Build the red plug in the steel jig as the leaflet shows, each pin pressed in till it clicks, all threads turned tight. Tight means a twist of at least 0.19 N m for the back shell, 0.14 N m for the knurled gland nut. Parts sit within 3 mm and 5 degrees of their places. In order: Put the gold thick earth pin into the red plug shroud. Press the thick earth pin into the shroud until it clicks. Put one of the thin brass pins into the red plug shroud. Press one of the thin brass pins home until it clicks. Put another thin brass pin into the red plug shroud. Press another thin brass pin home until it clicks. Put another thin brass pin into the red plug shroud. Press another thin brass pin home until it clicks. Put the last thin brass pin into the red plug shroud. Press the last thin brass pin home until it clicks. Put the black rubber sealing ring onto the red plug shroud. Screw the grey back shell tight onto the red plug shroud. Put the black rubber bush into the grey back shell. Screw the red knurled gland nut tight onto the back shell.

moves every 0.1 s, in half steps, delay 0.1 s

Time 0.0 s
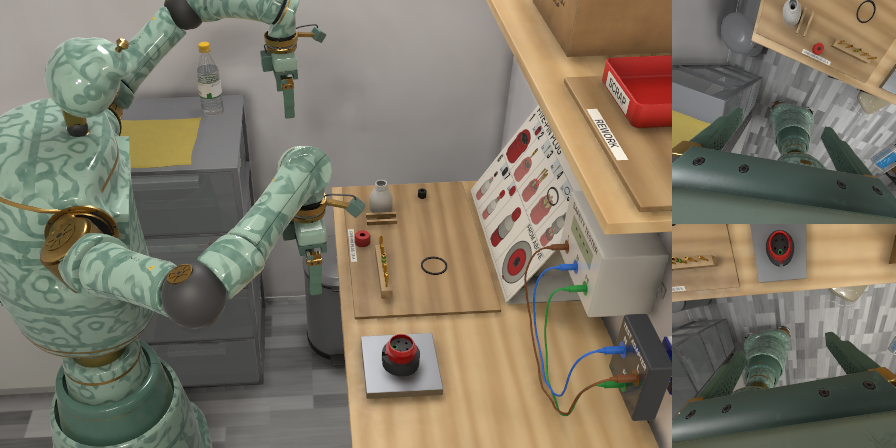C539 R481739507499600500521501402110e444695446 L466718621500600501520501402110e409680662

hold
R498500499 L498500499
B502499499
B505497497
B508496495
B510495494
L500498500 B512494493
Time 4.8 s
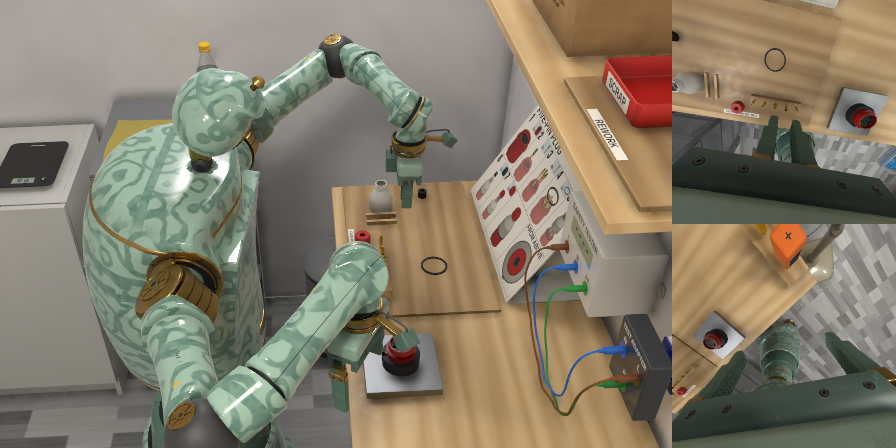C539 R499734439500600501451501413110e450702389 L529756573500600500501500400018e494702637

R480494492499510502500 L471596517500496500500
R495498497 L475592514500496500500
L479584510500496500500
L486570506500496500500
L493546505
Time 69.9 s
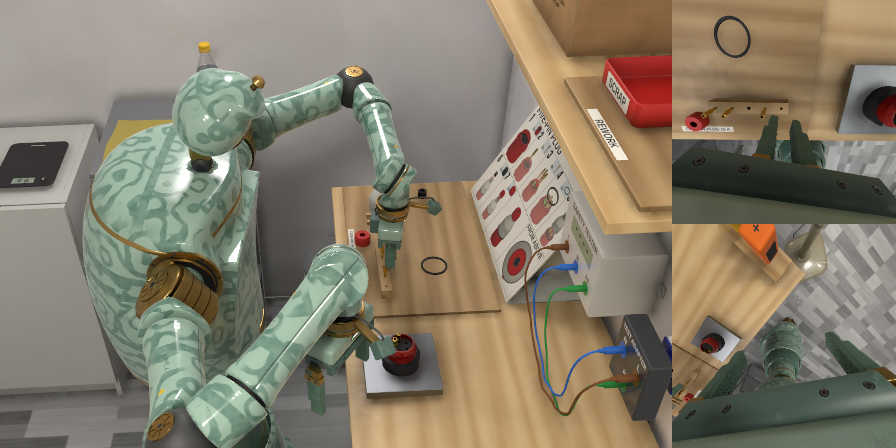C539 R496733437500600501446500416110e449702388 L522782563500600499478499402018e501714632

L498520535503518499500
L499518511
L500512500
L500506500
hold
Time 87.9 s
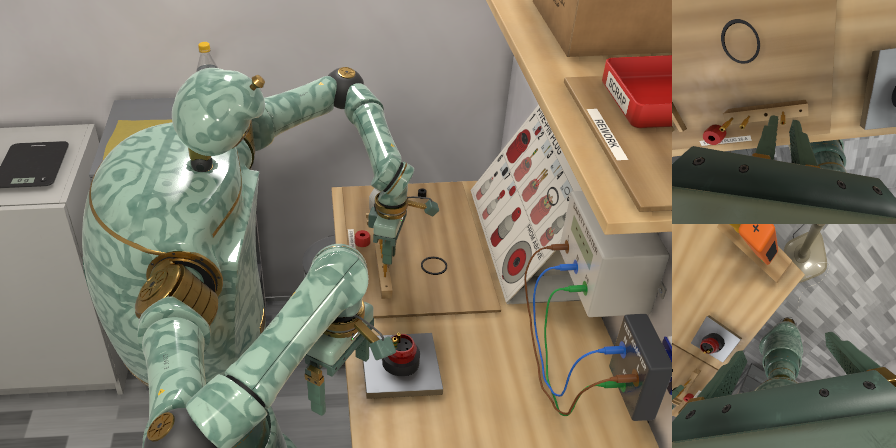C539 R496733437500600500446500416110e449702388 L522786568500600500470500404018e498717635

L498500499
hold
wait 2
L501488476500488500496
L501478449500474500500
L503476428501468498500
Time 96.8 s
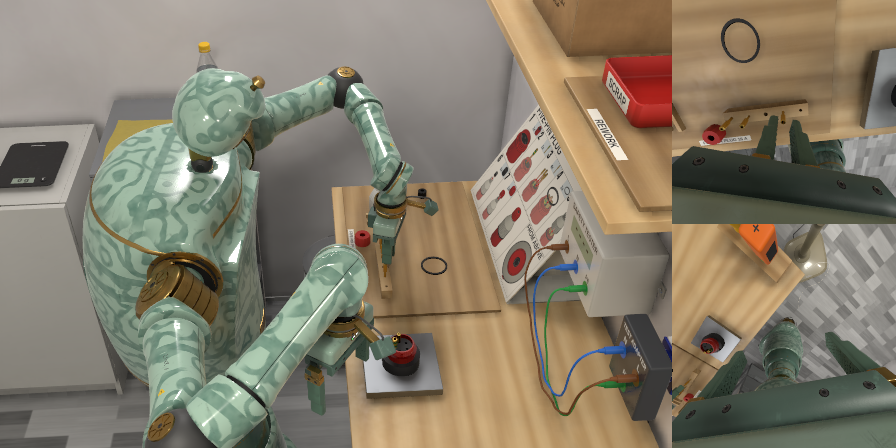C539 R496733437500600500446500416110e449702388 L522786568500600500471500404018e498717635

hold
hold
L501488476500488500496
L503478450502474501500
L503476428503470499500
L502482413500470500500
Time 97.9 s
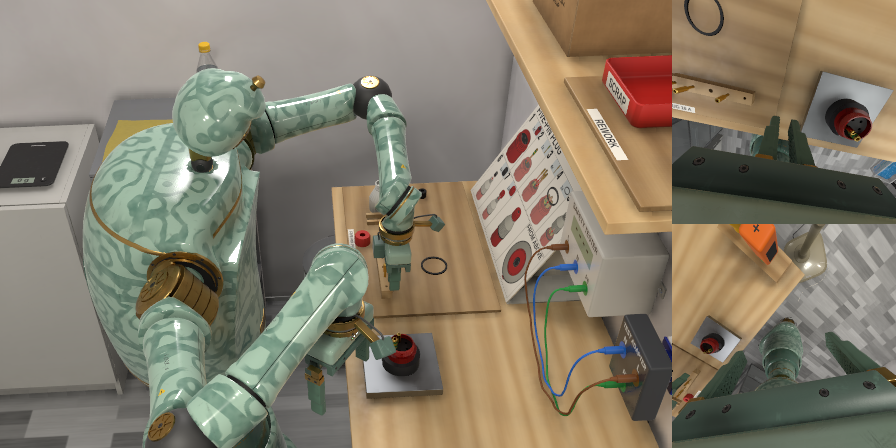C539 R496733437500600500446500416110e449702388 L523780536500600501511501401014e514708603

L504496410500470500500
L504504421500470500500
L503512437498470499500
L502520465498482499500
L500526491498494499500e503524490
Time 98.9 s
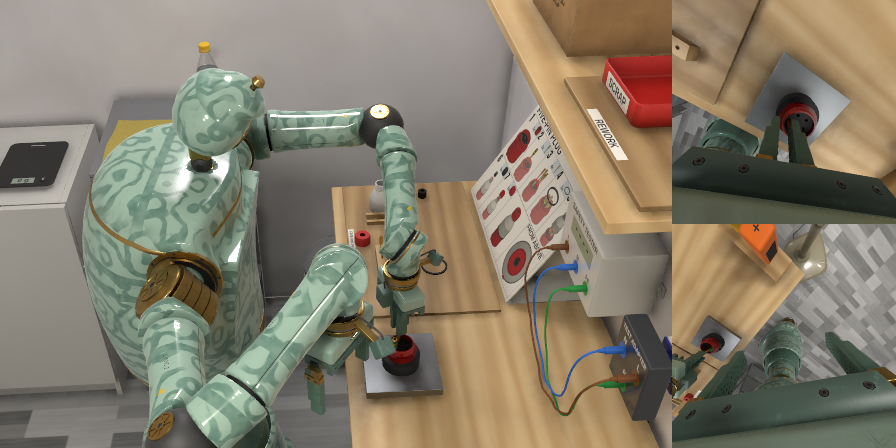C539 R495733437500600500446500416110e449702388 L525786515500600500539500408013e517711584

hold
hold
hold
L499504502
L500486504502502501500
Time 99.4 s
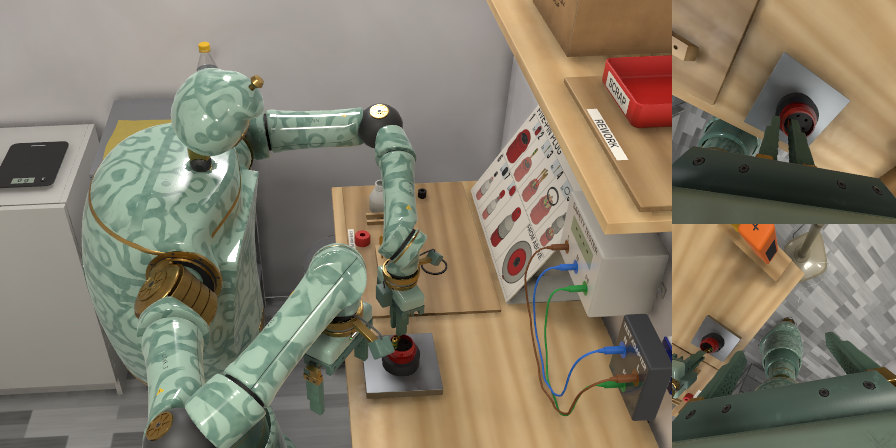C539 R495733437500600500446500416110e449703388 L524786515500600499539499408014e517711584

L499474524502514501500
L495472549500524500500
L494482573500530500500
L496490588500532500504
L495494594502532501500
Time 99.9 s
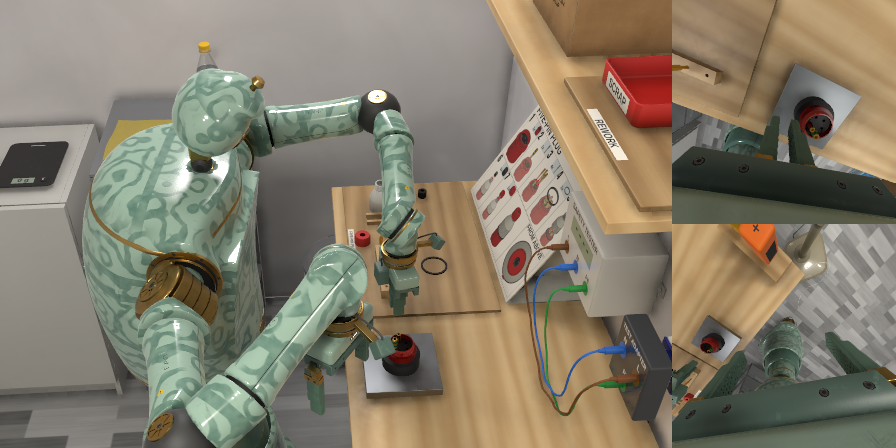C539 R496733437500600501446500416110e449702388 L524781529500600499519499402018e515709599

L495496594502530501500
L494498596500530500500
L494500596500532500500
L496502595502532501500
L496504592502530501500
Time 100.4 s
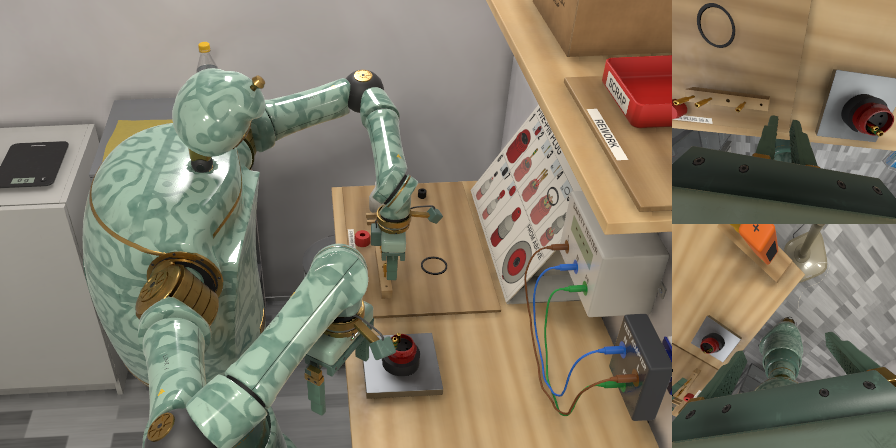C539 R496733437500600501446500416110e449702388 L523781555500600499490499401018e506711624

L495512580502530501500
L496518561500528500500
L498520535500518500500
L498518513
L500512500503502499500
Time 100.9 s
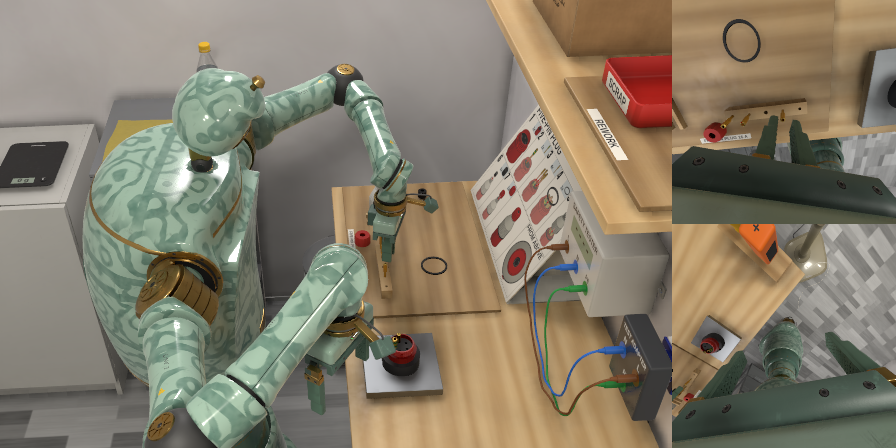C539 R496733437500600500446500416110e449702388 L522785568500600499471499404018e498715635

L501506498
hold
hold
hold
L500488478500486500496
L500478451500474500500
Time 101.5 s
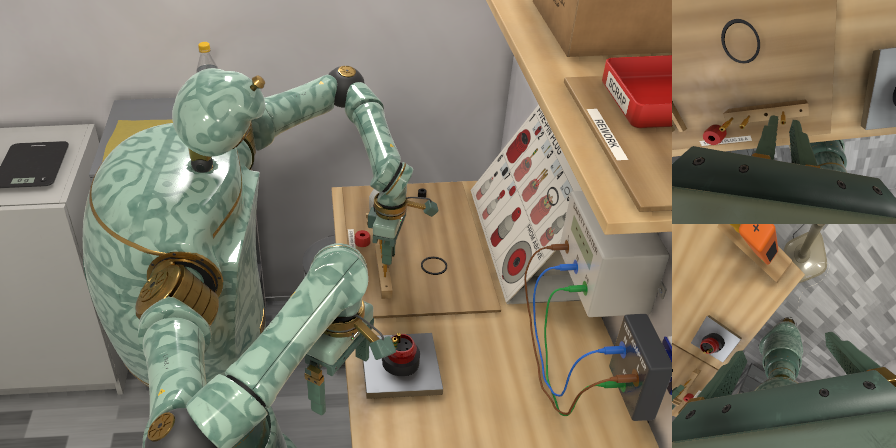C539 R496733437500600500446500416110e449702388 L522786568500600500471500404018e500715633

L503478428500470500500
L503482414500468500500e546486427
L504486408500468500500
L504488405500470500500
L504488405498470499500
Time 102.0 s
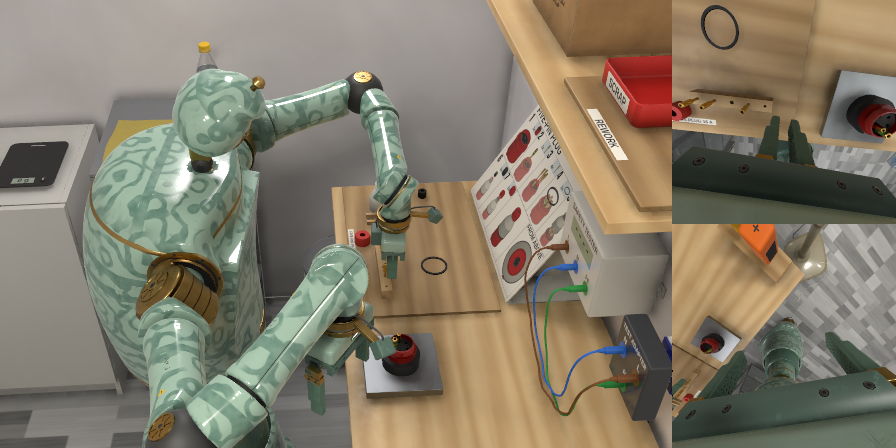C539 R496733437500600500446500416110e449702388 L523781546500600501500501400014e511710613

L503490407498470499500
L504494408498470499500
L504496410500470500500
L504504421500470500500
L503512437498470499500
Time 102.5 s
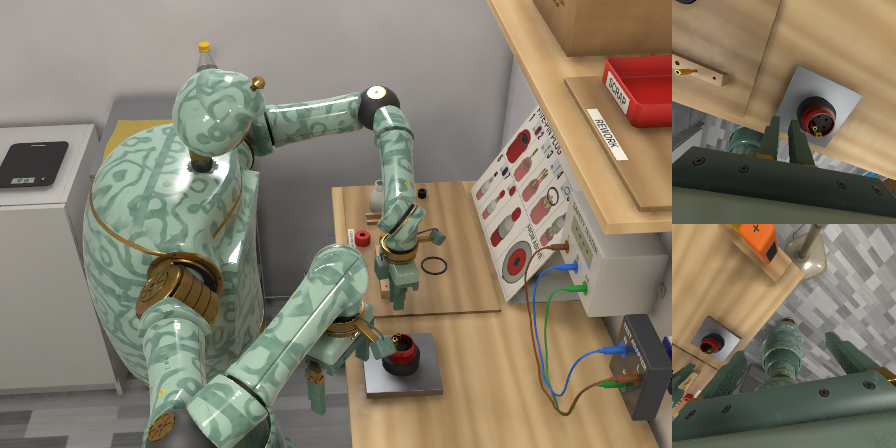C539 R496733437500600500446500416110e449702388 L524779521500600501528501404014e516706588

L501520467498482499500
L500526491498494499500
L500526500
L499524502
L500522500
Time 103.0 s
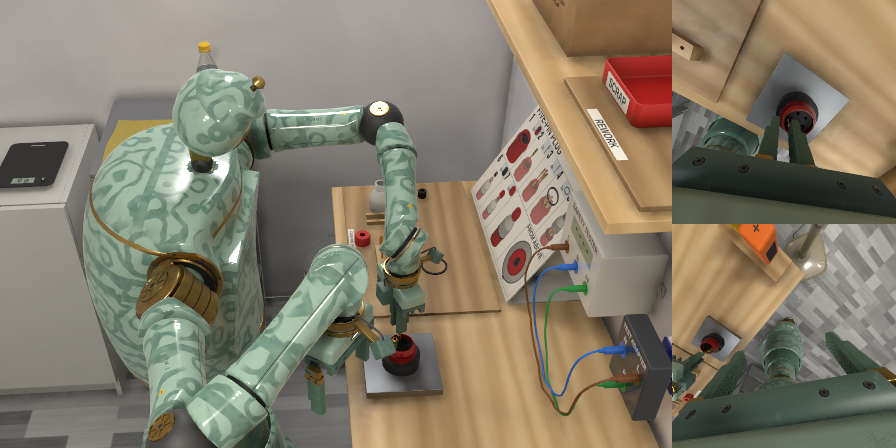C539 R496733437500600500446500416110e449702388 L525785515500600500539500408014e517710583

L499522502
hold
hold
hold
hold
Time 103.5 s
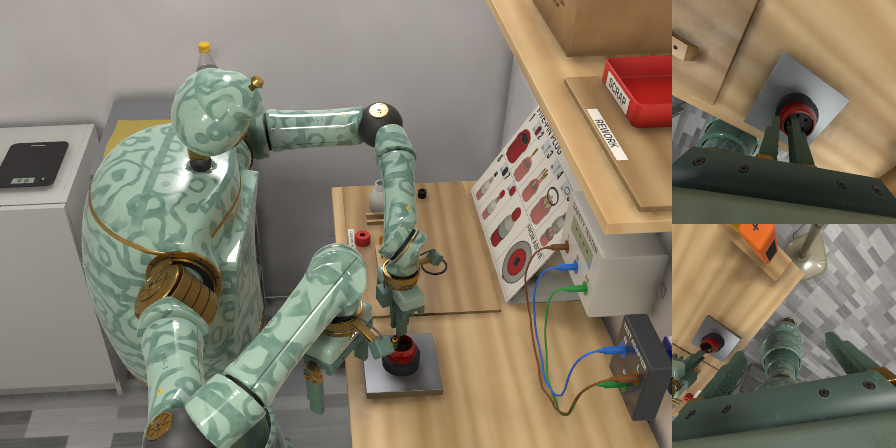C539 R495733437500600500446500416110e449702388 L525786515500600499539499408013e517711584

L499504502
L499486506504502502500
L499474524502514501500e498490526
L495470549500524500500e496492552
L494482573500530500500
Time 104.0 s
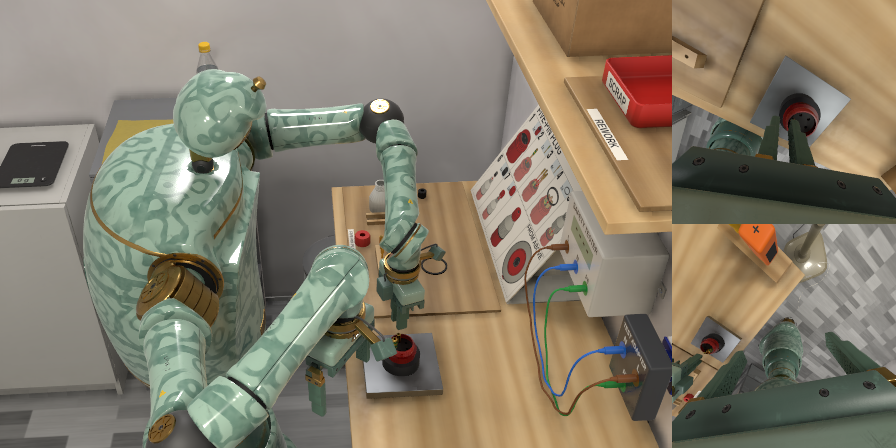C539 R496733437500600501446500416110e449702388 L524782520500600500530500405014e516709590

L496490588500532500504
L495496594500532500500
L495498594500530500500
L495498594502530501500
L496500597502532501500
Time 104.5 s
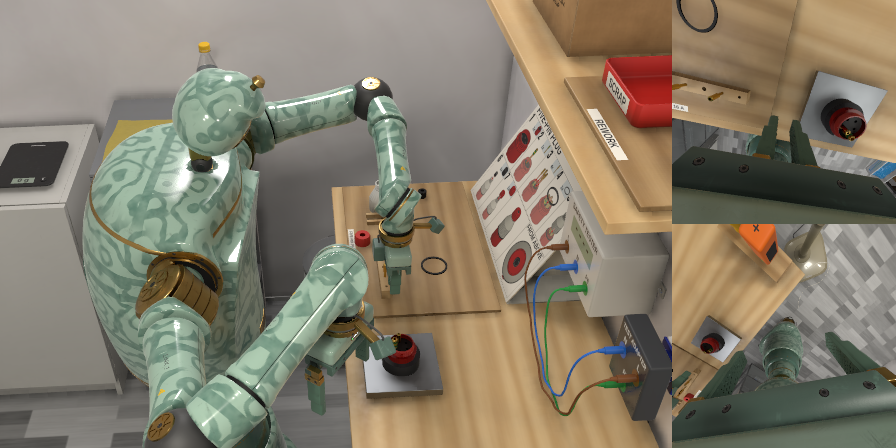C539 R495733437500600501446500416110e449702388 L523780544500600499502499400018e511710614

L496502597502532501500
L496504592500530500500
L496512579500530500500
L496518561502530501500
L498520535503518499500
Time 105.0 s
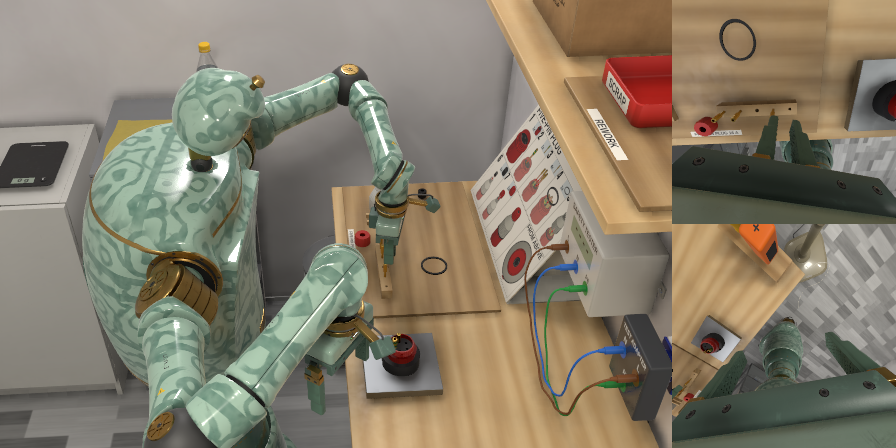C539 R495733437500600501446500416110e449702388 L522783566500600499473499404018e499714634

L498518513
L499512502
L498506499
hold
hold
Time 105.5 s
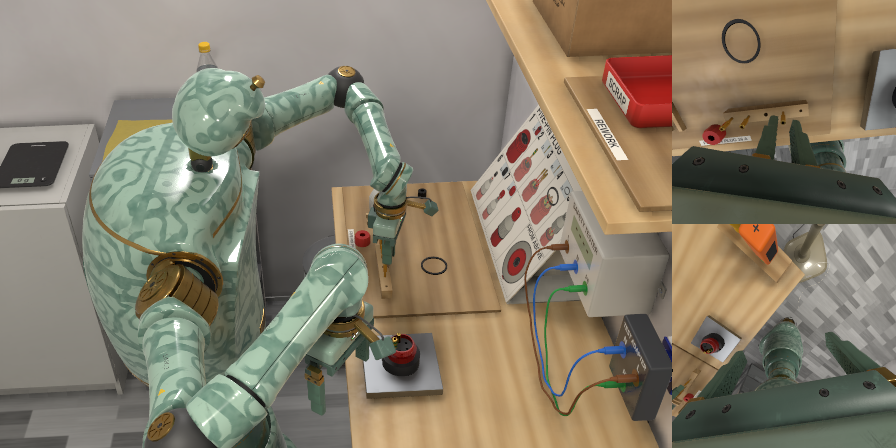C539 R496733437500600500446500416110e449702388 L522786568500600500471500404018e498716635

hold
L501488476500488500496
L503478450500474500500
L503478428500470500500
L503482414500470500500
L503486407500470500500
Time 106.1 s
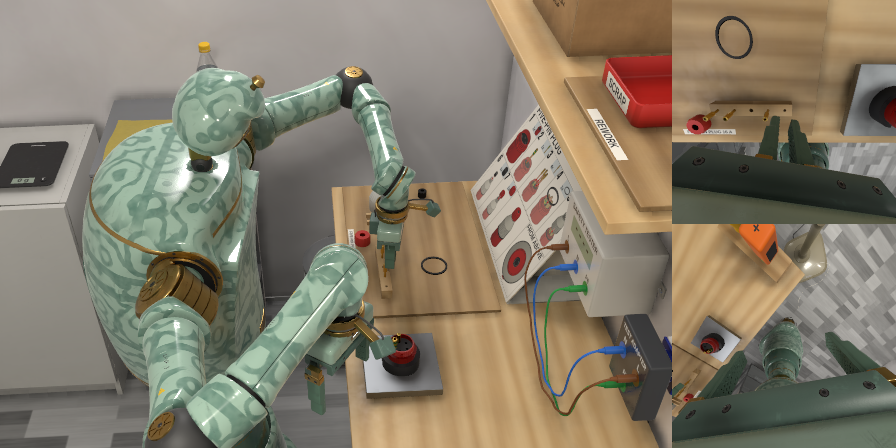C539 R496733437500600500446500416110e449702388 L523782556500600500488500401014e507711622

L503488407500468500500
L503490407500468500500e533490414
L504490408498470499500
L504492405498470499500
L504496410498470499500
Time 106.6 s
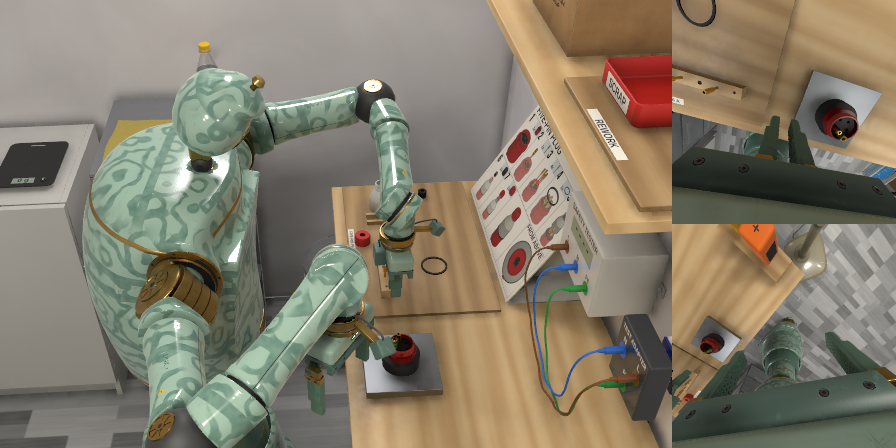C539 R496733437500600500446500416110e449702388 L524779531500600501517501402014e515707597

L502504422498470499500
L501512440498472499500
L501520467498482499500
L501526489
L500526500
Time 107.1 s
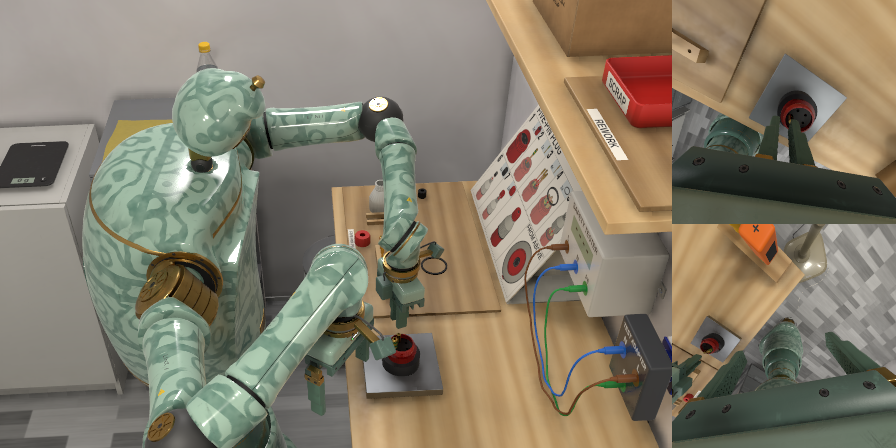C539 R496733437500600500446500416110e449702388 L524782515500600500539500408014e517709584

L501524503
L499522502
L499522502
hold
L499524502
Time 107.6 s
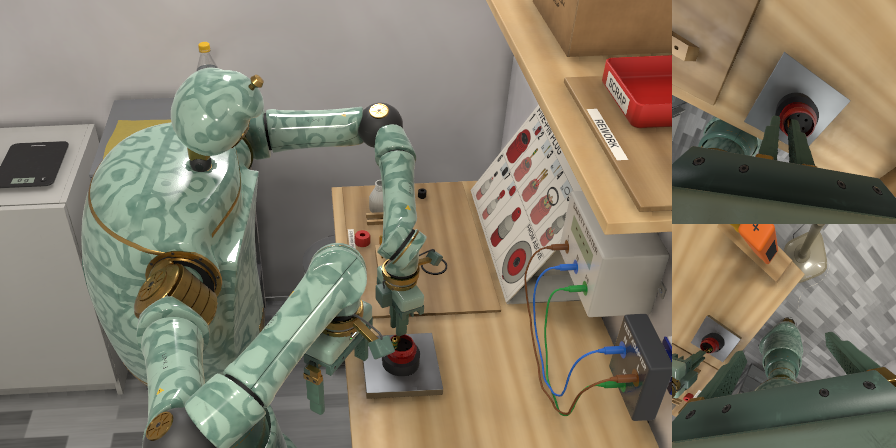C539 R495733437500600500446500416110e449702388 L524786515501600499539499408014e517711584

hold
hold
L499504502
L499486506504502502500
L499474524502514501500
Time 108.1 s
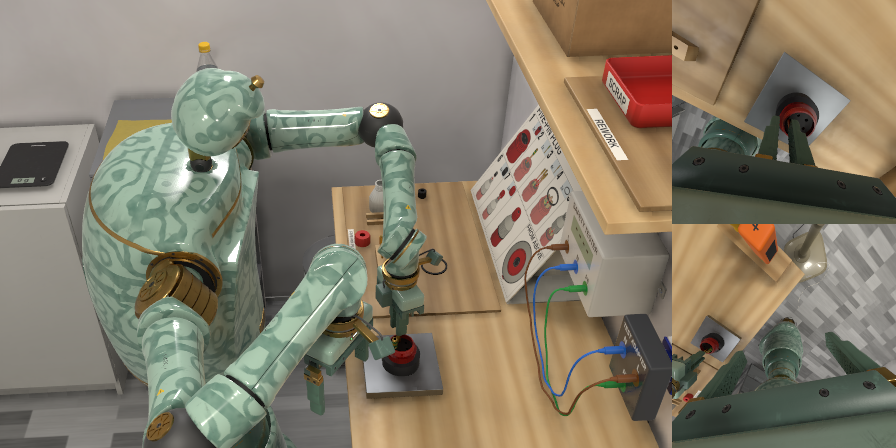C539 R496733437500600501446500416110e449702388 L525785515500600500538500408014e517710584

L495472549500524500500
L494482573500530500500
L496490588502532501504
L496494592502532501500e481508594
L495496594500530500500e475514593
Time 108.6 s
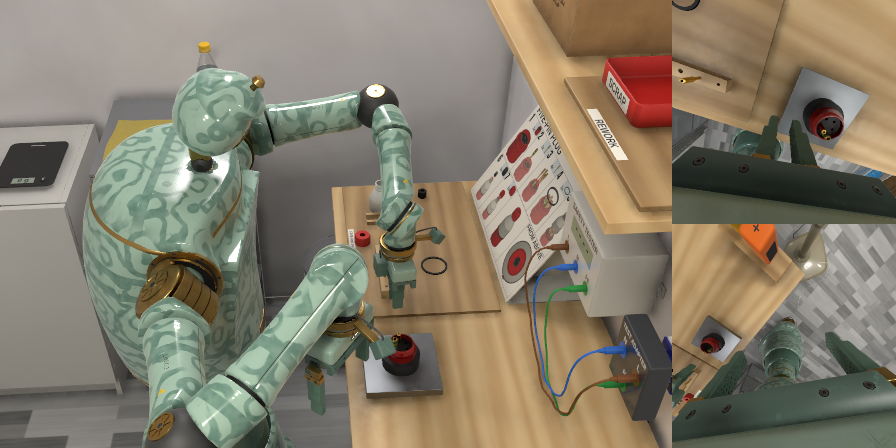C539 R496733437500600501446500416110e449702388 L524781534500600500513500401018e514709604

L494498596500530500500
L494500596502532501500
L495502594502532501500
L496506592502530501500
L496512579500530500500
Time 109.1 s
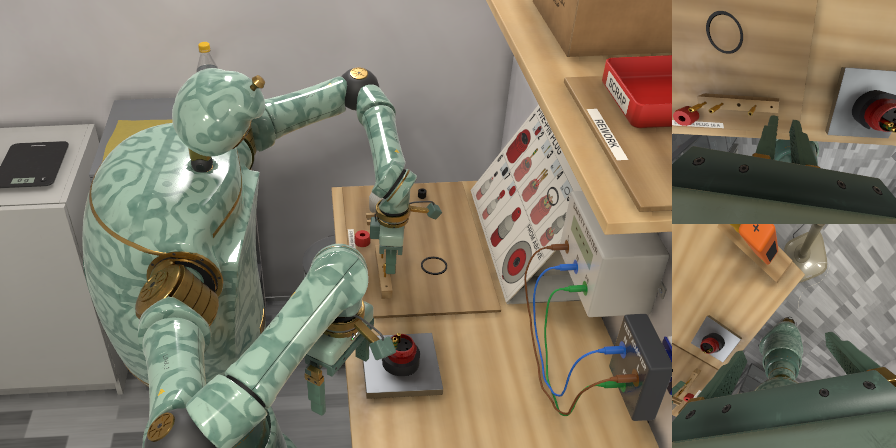C539 R496733437500600501446500416110e449702388 L522781559500600500484500401018e503712628

L495518563500528500500
L498520535502518501500
L499518511
L500512500
hold
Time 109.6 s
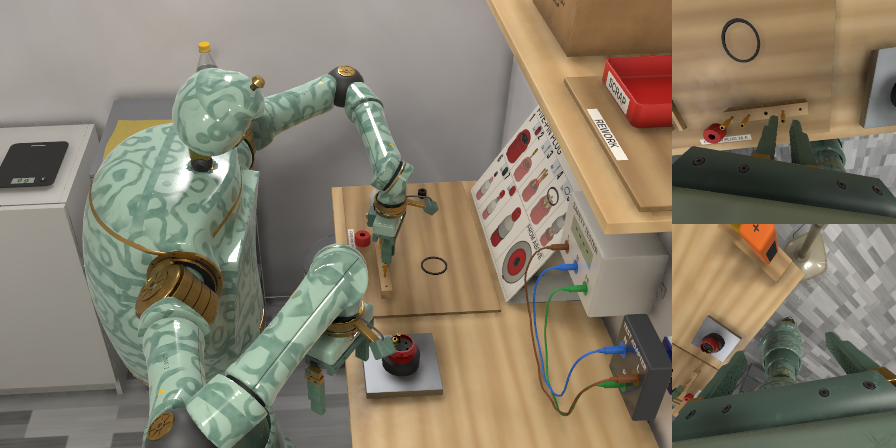C539 R496733437500600501446500416110e449702388 L522786568499600500470500404018e498716635

L500502500
hold
hold
hold
L500486478500488500496
L500476451500474500500
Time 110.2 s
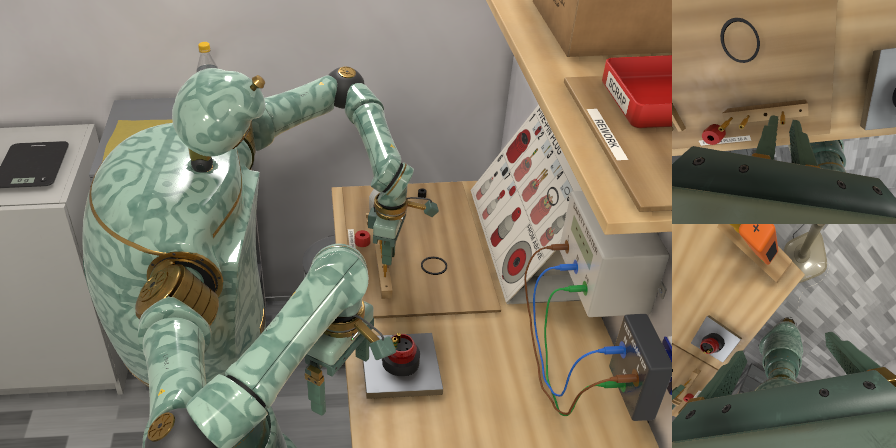C539 R496733437500600500446500416110e449702388 L522786567499600500472500404018e500715633

L503478428500470500500
L503484414500470500500
L504486408500470500500
L503488407500468500500
L503490407500468500500
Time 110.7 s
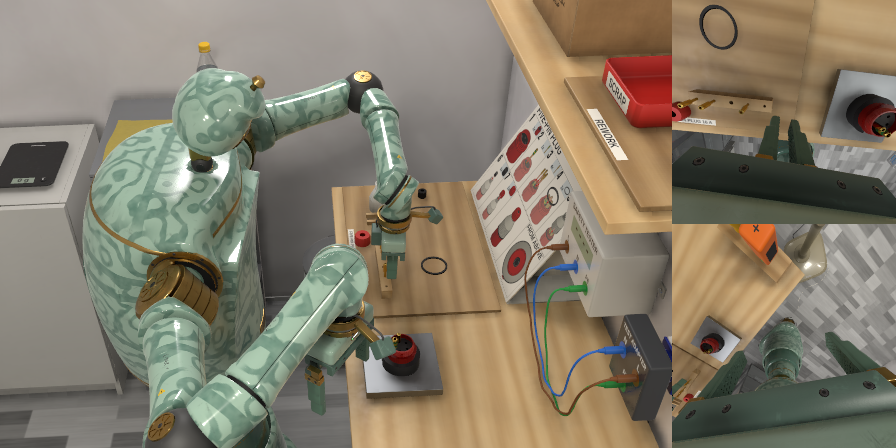C539 R496733437500600500446500416110e449702388 L523781546499600500500500400014e511709613

L504490408498470499500
L505492406498470499500e521496410
L504496410500470500500
L503504420500470500500
L502512438498472499500
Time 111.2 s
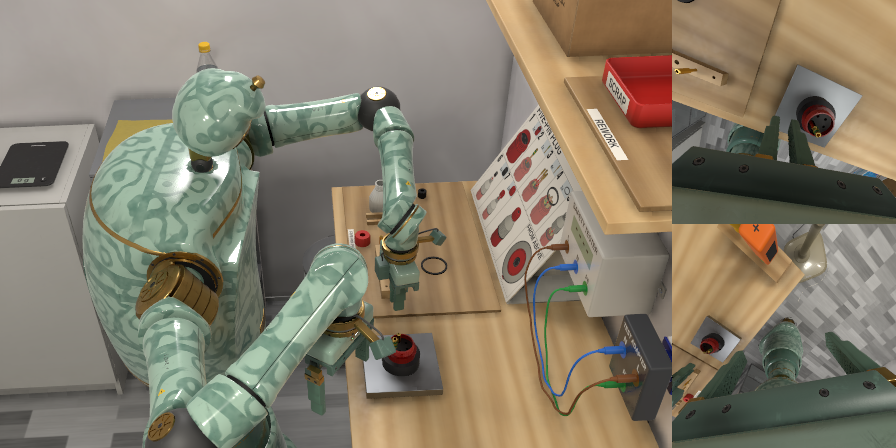C539 R496733437500600500446500416110e449702388 L524779521499600501528501404014e516707588

L501520467498482499500
L500526491
L500528500
L499524502
L499522502
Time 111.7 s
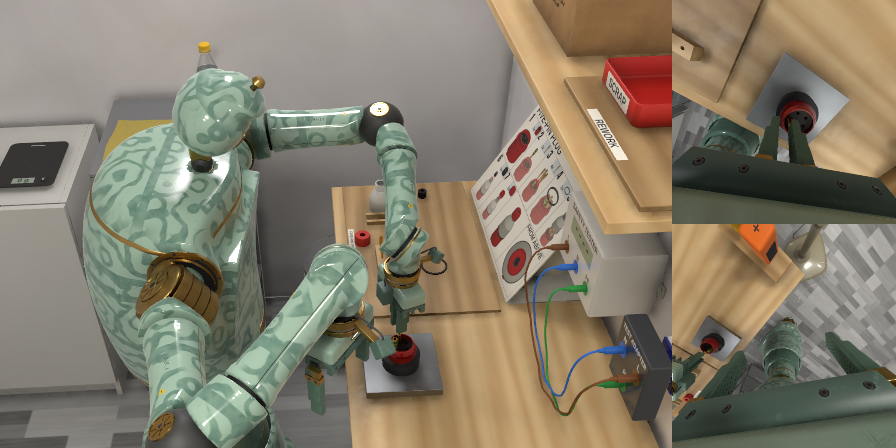C539 R496733437500600500446500416110e449702388 L524785515499600500539501408014e517711584

L499522502
hold
L499524502502500501500
hold
hold
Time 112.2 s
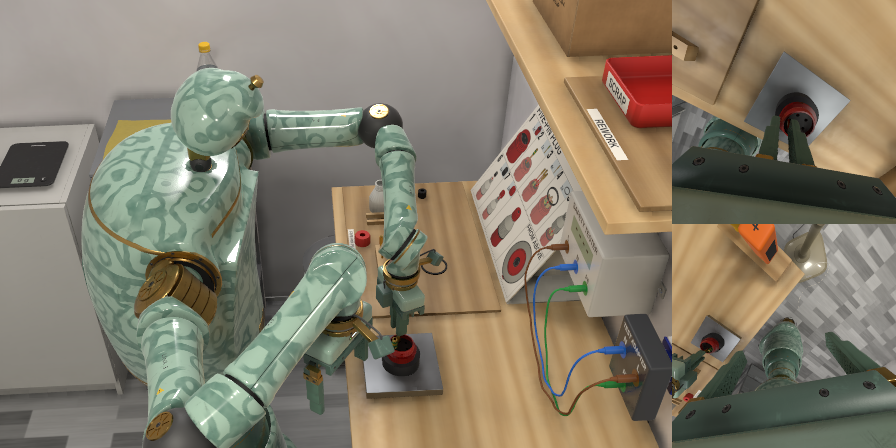C539 R495733437500600500446500416110e449702388 L525786515500600499539499408013e517711584

L499504502
L499486506504502502500
L499474524502514501500
L495472549500524500500
L494482573500530500500
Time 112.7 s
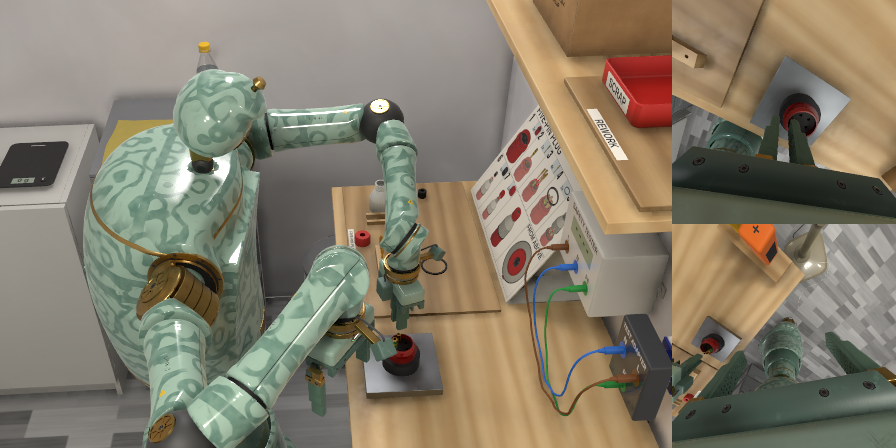C539 R495733437500600501446500416110e449702388 L524782520500600500530500405014e516709590

L496490588500532500504
L496494595500532500500
L495496594500530500500
L494498596502530501500
L495500594502532501500e463516589
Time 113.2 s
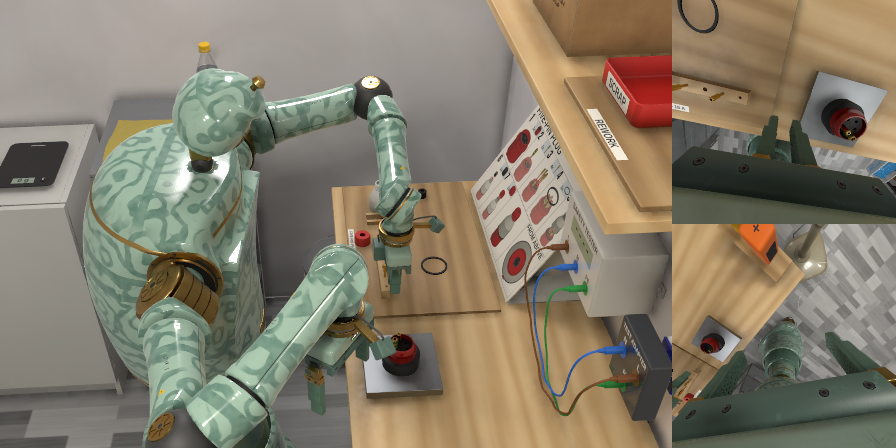C539 R495733437500600501446500416110e449702388 L523780544500600500502500400018e511709614

L495502594500532500500
L496506592500530500500
L496510579502530501500
L496516561502528501500
L499520533503518499500
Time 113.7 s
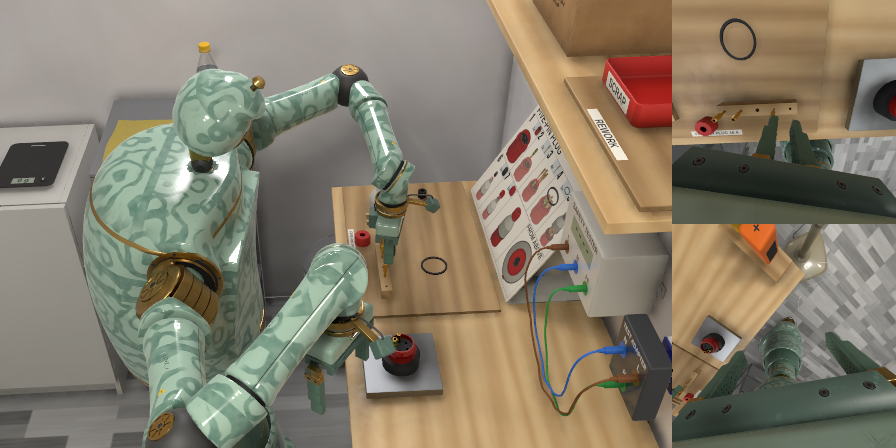C539 R495733437500600501446500416110e449703388 L522783566500600500473499404018e499715634

L499520511
L499512502500500500500
L500506500
L500502500500500500500
hold
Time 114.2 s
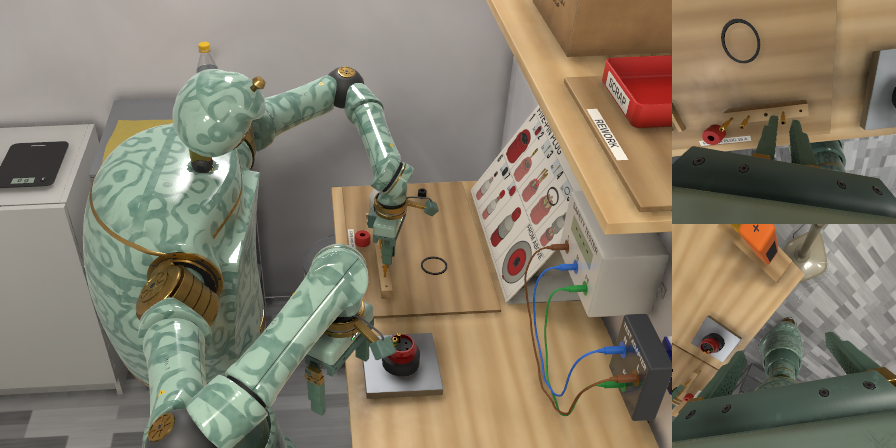C539 R496733437500600500446500416110e449703388 L522786568500600500470500404018e498717635

hold
L500488478500486500496
L500476451500474500500
L502476427500470500500
L504482412500470500500
L504488408500470500500
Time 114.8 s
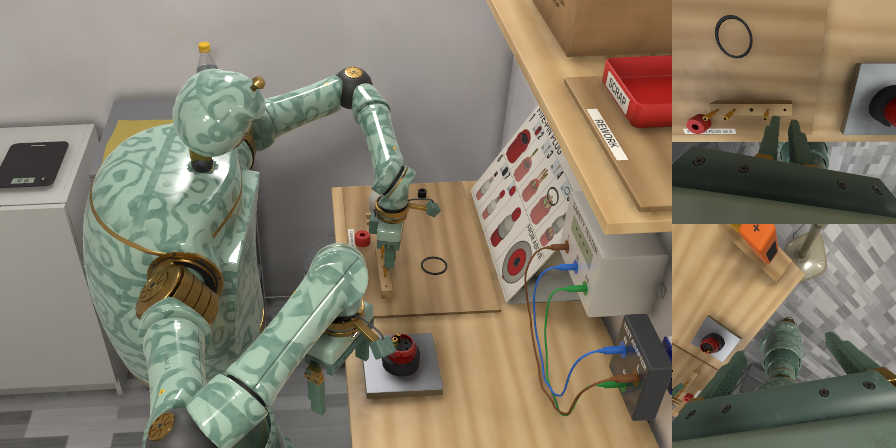C539 R496733437500600500446500416110e449703388 L523782556500600500488500401014e507712622

L503488407500468500500
L503490407500468500500
L503490407498470499500
L503492407498470499500
L504496408500470500500
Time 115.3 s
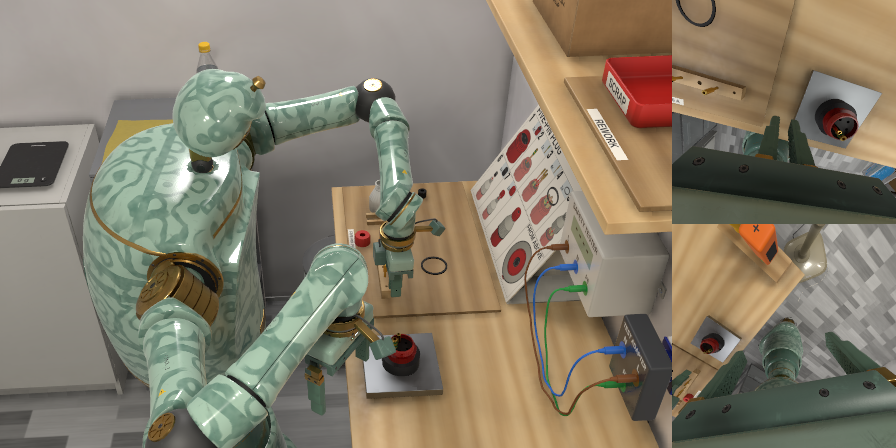C539 R496733437500600500446500416110e449703388 L524779531500600501517501401014e515707598

L505504420500470500500e510504420
L502512438498472499500
L501520467498482499500
L500526491
L500526500
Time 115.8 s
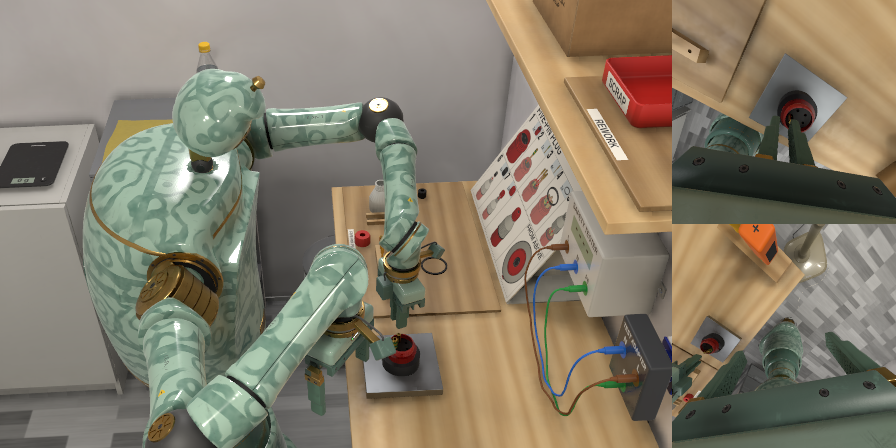C539 R496733437500600500446500416110e449702388 L524782515500600501539501408014e517709584

L499524502498500499500
L500522500
L497522501
hold
L499524502
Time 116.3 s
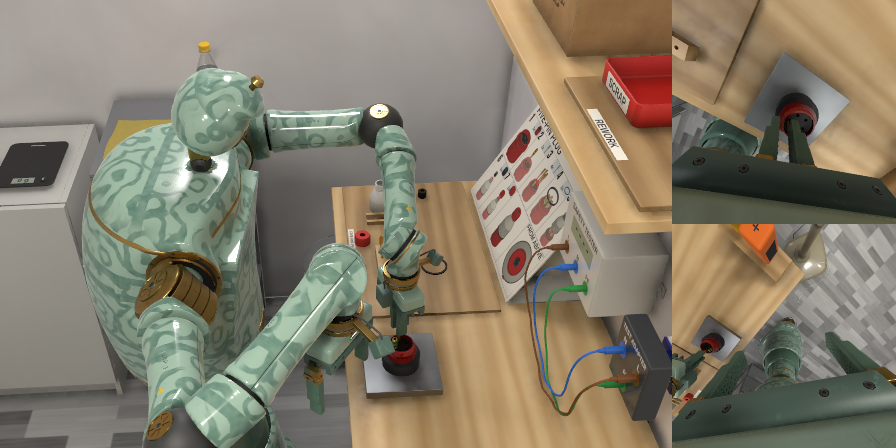C539 R495733437500600500446500416110e449702388 L525786515501600499539499408014e517711584

hold
hold
L499504502
L497486505504502502500
L497474523502514501500
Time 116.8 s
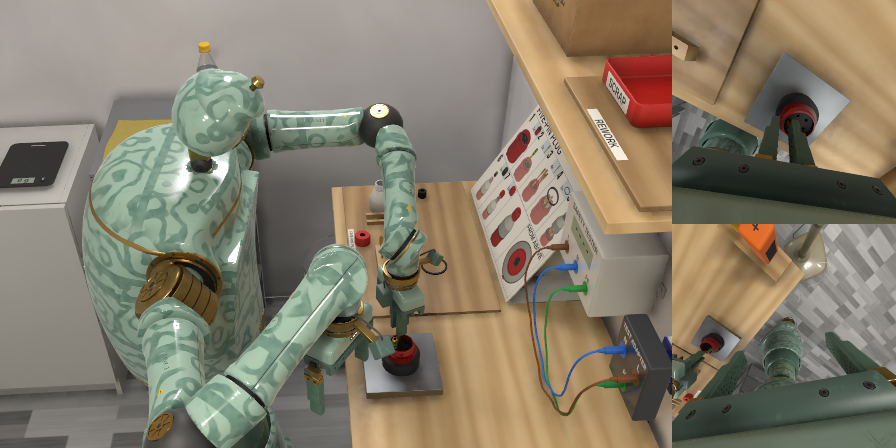C539 R496733437500600500446500416110e449703388 L525785515500600500538500408014e517710584

L497472550500524500500
L495480576500530500500
L496490588500532500504
L496496592500532500500
L495498594502532501500
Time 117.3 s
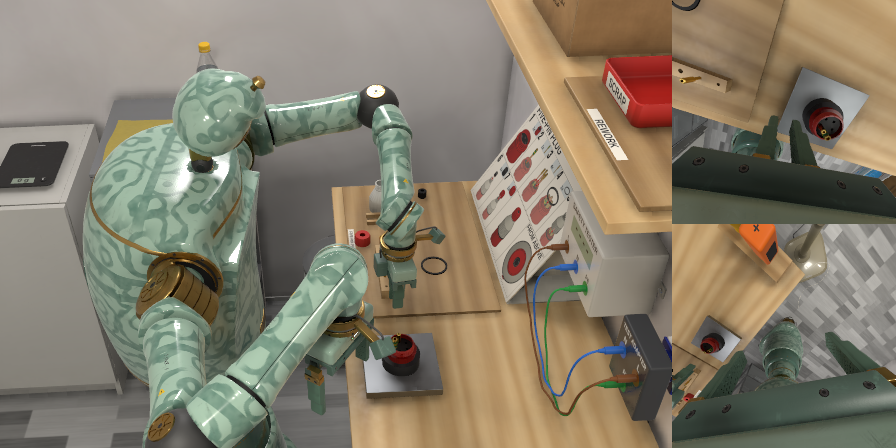C539 R496733437500600501446500416110e449703388 L524781534500600499513499401018e514709604

L494498596502530501500
L494498596500530500500
L495502594500532500500
L496506592502532501500
L496512579502530501500
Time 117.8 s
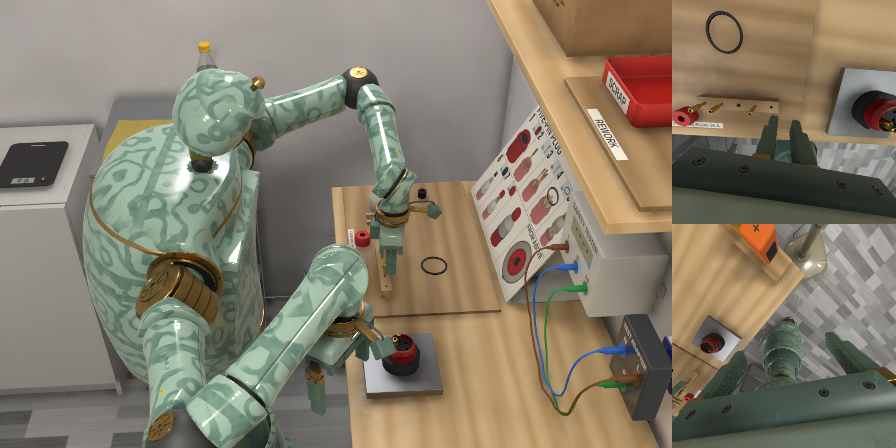C539 R496733437500600501446500416110e449702388 L522781560500600499484500401018e503712628

L496516561502528501500
L498520535502518501500
L498518513
L499512502
L501506498
